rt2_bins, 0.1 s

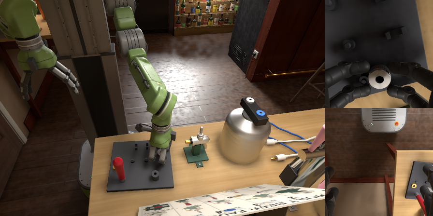R 314 -56 254, 0 0 -100, 0 100 0, 126, tips 18 -74 147, 18 74 147, -18 74 147, -18 -74 147. L 457 273 16, 0 0 -100, -89 46 0, 24, tips 18 20 131, 18 -20 131, -18 -19 130, -18 20 131. Base. Camera 888 189 644, -73 15 -67, 20 98 0

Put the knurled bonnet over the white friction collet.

0 128 128 128 128 128 128 0 128 128 128 128 128 128 128 128 128 128 128 128 128 128 128 128 128 128 207 128 128 128 128 128 128 128 128 128 128 128 128 128 128 128
